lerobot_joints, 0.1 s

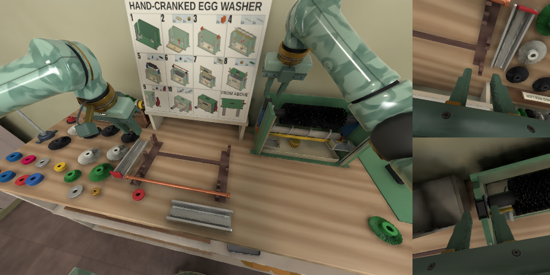R joints 100 12 -53 64 110 -138 -86, 672 -122 232, 28 0 -96, -2 -100 -1, 31. L joints 99 69 -68 128 125 -118 97, 467 301 172, 28 0 -96, -1 100 0, 31. Torso joints 219. Base. Head 11 45. Camera 200 16 454, 69 13 -71, 19 -98 0
{"right_j1.pos": 100.2, "right_j2.pos": 12.2, "right_j3.pos": -53.2, "right_j4.pos": 64.3, "right_j5.pos": 109.7, "right_j6.pos": -138.3, "right_j7.pos": -85.9, "right_grip.pos": 28, "left_j1.pos": 98.7, "left_j2.pos": 69.2, "left_j3.pos": -68.3, "left_j4.pos": 127.5, "left_j5.pos": 125.0, "left_j6.pos": -118.1, "left_j7.pos": 96.8, "left_grip.pos": 28, "t1.pos": 218.9, "forward.pos": 0.0, "left.pos": 0.0, "turn_left.pos": 0.0, "pan.pos": 10.9, "tilt.pos": 44.9}

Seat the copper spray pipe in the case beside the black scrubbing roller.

{"right_j1.pos": 102.4, "right_j2.pos": 17.1, "right_j3.pos": -57.6, "right_j4.pos": 75.6, "right_j5.pos": 118.5, "right_j6.pos": -140.0, "right_j7.pos": -69.2, "right_grip.pos": 28, "left_j1.pos": 98.7, "left_j2.pos": 69.2, "left_j3.pos": -68.3, "left_j4.pos": 127.6, "left_j5.pos": 125.1, "left_j6.pos": -118.1, "left_j7.pos": 96.9, "left_grip.pos": 28, "t1.pos": 218.9, "forward.pos": -0.1, "left.pos": 0.0, "turn_left.pos": 0.0, "pan.pos": 10.9, "tilt.pos": 45.0}
